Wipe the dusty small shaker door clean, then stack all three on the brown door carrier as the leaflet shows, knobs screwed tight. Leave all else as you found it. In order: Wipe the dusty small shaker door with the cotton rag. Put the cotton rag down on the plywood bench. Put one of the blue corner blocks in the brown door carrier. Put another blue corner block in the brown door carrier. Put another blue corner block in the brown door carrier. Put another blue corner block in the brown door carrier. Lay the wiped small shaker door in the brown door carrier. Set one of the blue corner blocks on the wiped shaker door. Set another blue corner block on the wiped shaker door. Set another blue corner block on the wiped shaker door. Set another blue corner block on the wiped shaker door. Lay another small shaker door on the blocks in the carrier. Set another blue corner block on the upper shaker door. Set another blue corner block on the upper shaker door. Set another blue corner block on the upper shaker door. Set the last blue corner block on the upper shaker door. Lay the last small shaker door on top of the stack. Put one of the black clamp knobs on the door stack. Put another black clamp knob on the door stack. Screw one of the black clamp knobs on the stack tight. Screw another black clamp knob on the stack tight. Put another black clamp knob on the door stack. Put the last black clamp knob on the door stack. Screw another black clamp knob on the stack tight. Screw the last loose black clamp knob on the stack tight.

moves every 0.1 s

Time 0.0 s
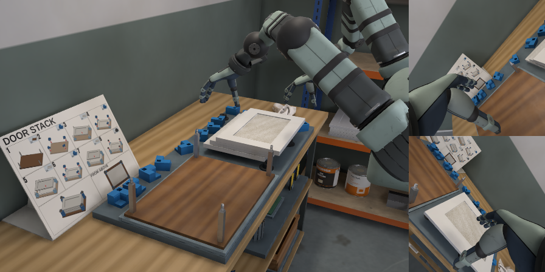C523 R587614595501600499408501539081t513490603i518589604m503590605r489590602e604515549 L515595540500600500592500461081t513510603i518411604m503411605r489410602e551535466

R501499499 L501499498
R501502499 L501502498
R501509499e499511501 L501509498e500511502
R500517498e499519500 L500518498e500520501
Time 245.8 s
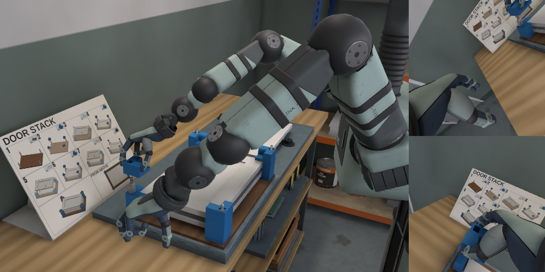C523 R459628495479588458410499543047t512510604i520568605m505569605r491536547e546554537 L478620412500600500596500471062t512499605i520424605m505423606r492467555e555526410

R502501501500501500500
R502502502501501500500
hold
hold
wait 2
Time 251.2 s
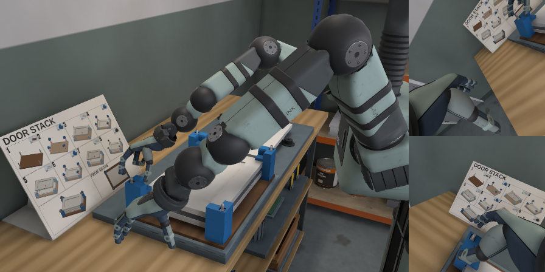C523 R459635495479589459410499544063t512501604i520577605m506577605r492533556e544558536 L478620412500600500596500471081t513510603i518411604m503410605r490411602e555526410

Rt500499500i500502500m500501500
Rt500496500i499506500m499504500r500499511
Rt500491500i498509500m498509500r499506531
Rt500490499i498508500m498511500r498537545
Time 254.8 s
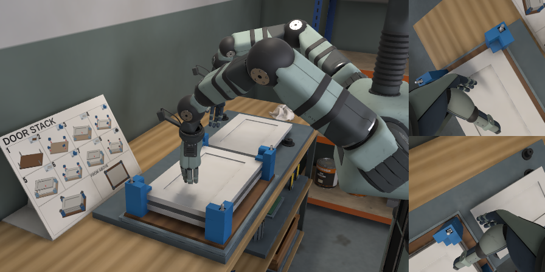C523 R509631594478564426518577562081t512490603i518589604m504590605r489590602e577554593 L493630510506564576505423564081t513510603i518411604m503410605r489410602e535542445

R501498496
hold
hold
hold
B500498499
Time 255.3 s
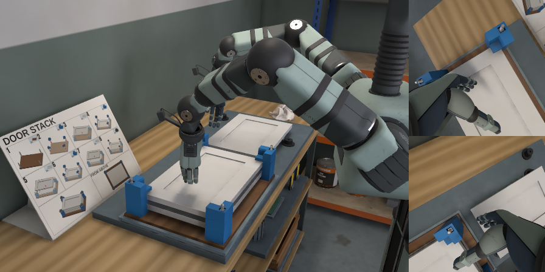C523 R509630593478564427518577562081t512490603i518589604m504590605r489590602e577554593 L493630510506564576505423564081t513510603i518411604m503410605r489410602e535542445

B499491494
B497480487
B496468480
B494459474
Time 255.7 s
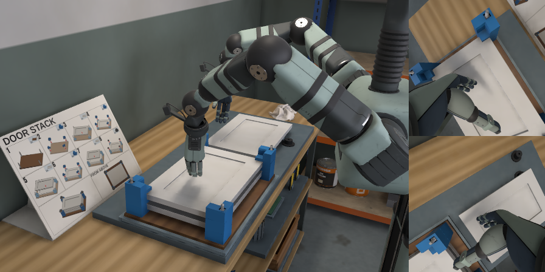C523 R515630603476565428520576561081t512490603i518589604m504590605r489590602e583554602 L497630520509564577507423563081t513510603i518411604m503410605r489410602e536542456

B493452470
L502499501 B492447466
B492444465
B491444465
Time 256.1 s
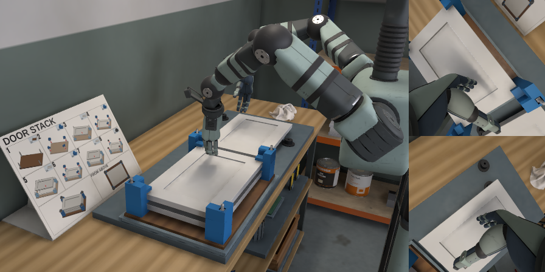C523 R539631640468564430527577558081t512490603i518589604m504590605r489590602e603554626 L511630559517564575514423563081t513510603i518411604m503410605r489410602e542542485

B491446466
B493452469
B494458473
B495468479
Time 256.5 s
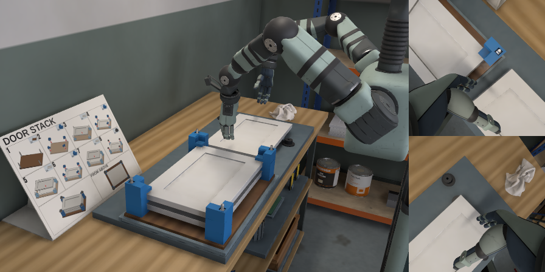C523 R558631664462564433531577556081t512490603i518589604m504590605r489590602e624554647 L524630586523564573519424562081t513510603i518411604m503410605r489410602e550542512

B497478486
B499489493
hold
R499499497 L499500497500500500500
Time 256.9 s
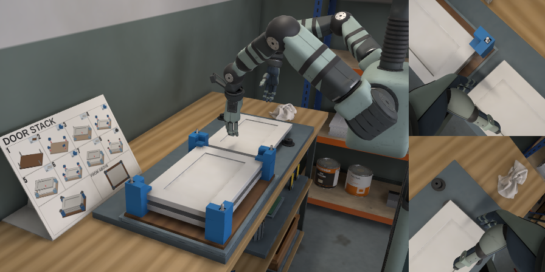C523 R564630670460564434533577555081t512490603i518589604m504590605r489590602e630553653 L528630593525564572521423561081t513510603i518411604m503410605r489410602e552542520

hold
hold
hold
hold
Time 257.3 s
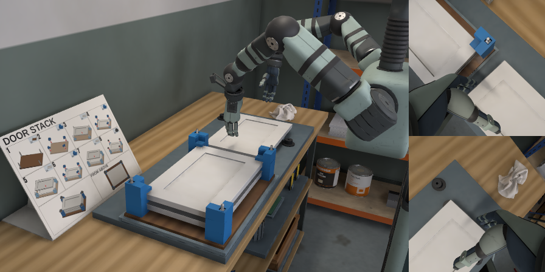C523 R564631670460564434533577555081t512490603i518589604m504590605r489590602e630554653 L529630593525565572521424561081t513510603i518411604m503410605r489410602e553542520

hold
hold
R503511497 L500511498
R507524497 L501522498
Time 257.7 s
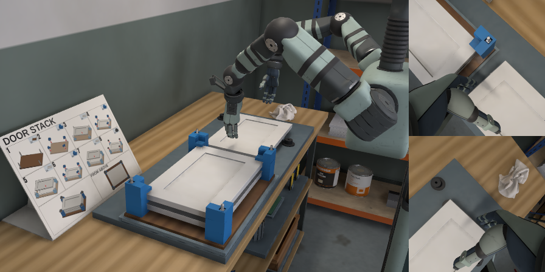C523 R565634670460564434533577555081t512490603i518589604m504590605r489590602e630554653 L529634593525564572521424561081t513510603i518411604m503410605r489410602e552543521

R508527498 L501525498
R506521498500501500500 L500521498
R504512498 L500512498
L500504498
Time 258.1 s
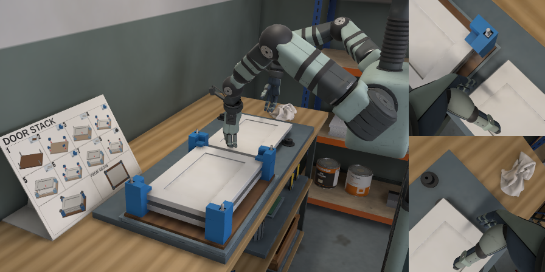C523 R567642670460564435533577555081t512490603i518589604m504590605r489590602e632559656 L528641593525565572521424561081t513510603i518411604m503410605r489410602e550548523

R501499498
R501499498
hold
hold
R498511497 L501511498
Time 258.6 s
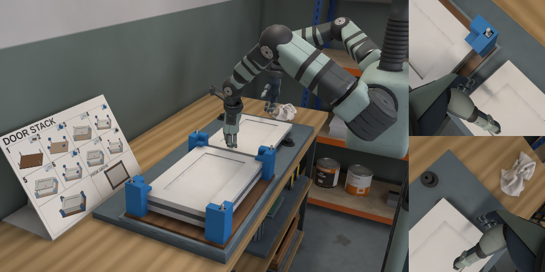C523 R567642670460564435533577555081t512490603i518589604m504590605r489590602e632559656 L528641593525565572521424561081t513510603i518411604m503410605r489410602e550548523

R495521494 L501522498
R493521491 L501523501
R493515489 L503516505
R494507488500499500500 L506507509501500500500
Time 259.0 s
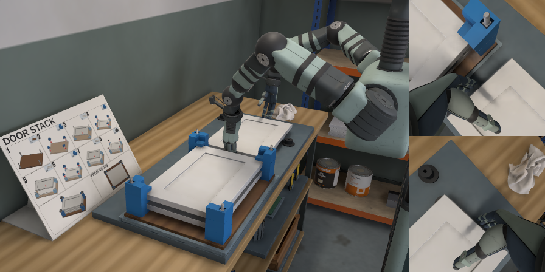C523 R564650667460564434533577555081t512490603i518589604m504590605r489590602e629563657 L529650594525565572521424561081t513510603i518411604m503410605r489410602e548554526

R495501487 L508501510
R495498485 L508499510
R493497483m499497501 L508497511
R494492485m498494502r499495502 L507493510m499504502
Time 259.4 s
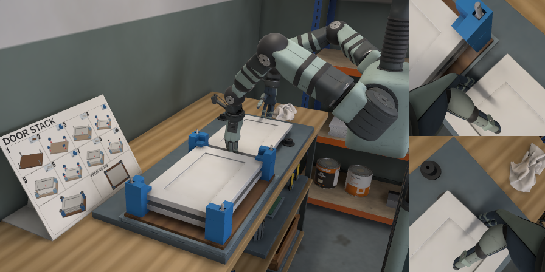C523 R563651664461566436534575557081t512490603i519594602m505597603r490596600e628562656 L530650597524566571521425562081t513510603i518407603m504405603r490406600e549554529

R495487488i499494503m498490503r499492503 L506487508i500504502m499507503r499505502
R495480490i499492503m498487503r499490504 L506480507i500507503m499511503r499508503
R496477490i499490504m499485504r500488504 L506477506i500509504m499514504r500511504
R497482490i499489504m499483504r500487504 L507482506i499510504m499516504r500512504
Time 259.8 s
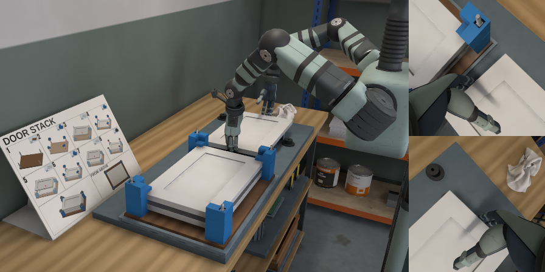C523 R563645663461566436534575557081t512490603i518595602m504599603r489597600e629559655 L530644597524566571521425563081t513510603i518405602m504401603r490402599e551551528

R496490491i499488505m499482504r500486504 Li499512505m499518504r500514505
Ri499487504m499481503r500485504 L506495508i499513505m499520504r500515505
Ri499487504m499480503r500484504 Li499513505m499521503r499516505
Ri499488504m499480503r500484504 Li499513505m500521503r499516504
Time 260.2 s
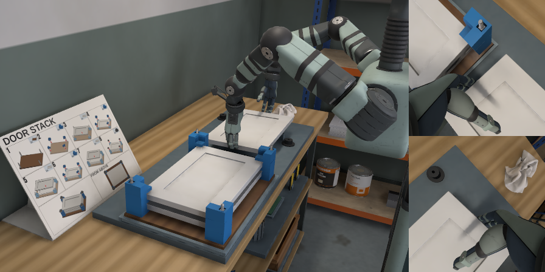C523 R563643664461567437535574557081t512490603i518591604m503594604r489593601e630558655 L530643597524567570521426564081t513510603i518407603m503404604r490405601e551550527

Ri499489503m499480502 Li499513504m500522502r500517504
Ri499489503r500486503 Li500513504m500522502r500517504
R495496487m499480502r500486503 Li500512504m500522502r500516504
Rm499480502r500485503 Li499511503r500516504
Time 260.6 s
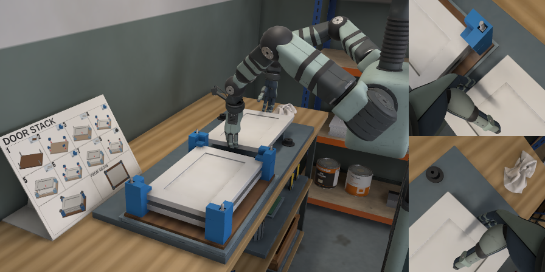C523 R564643664462567437535574558081t512490603i518590604m503593604r489592601e630558655 L530643596524567570521426564081t513510603i518411604m504408604r490408602e551550527

Rm499479502 Li499511503m499521502
R493495488r500485504 L509494511
R493482488i499488504m500478502 L509481511m499521502
R494466487 L509465511m499521502r499516503
